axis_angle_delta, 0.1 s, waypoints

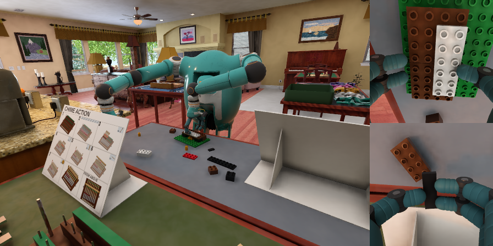R 609 -329 73, 0 1 -100, 9 100 1, 9, tips 0 -15 129, 12 12 131, -12 12 131. L 333 -8 47, -3 -1 -100, 92 -40 -2, 55, tips 0 38 135, 12 -34 133, -12 -34 134. Base. Camera 1238 314 436, -87 -36 -33, -37 93 -4

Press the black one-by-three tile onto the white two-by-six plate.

right position: 0.0 0.0 -0.1; rotation: 0.37 -0.69 -0.62 0.2; gripper: 0.0; thumb: 0.0 0.8 -0.5; index: 0.0 -0.7 -0.4; middle: 0.0 -0.9 -0.5
left position: 0.0 0.0 0.5; rotation: -0.05 0.99 -0.10 0.7; gripper: 6.4; thumb: 0.0 0.6 0.7; index: 0.0 -0.4 0.7; middle: 0.0 -0.4 0.6
base: 0.0 0.0 0.0
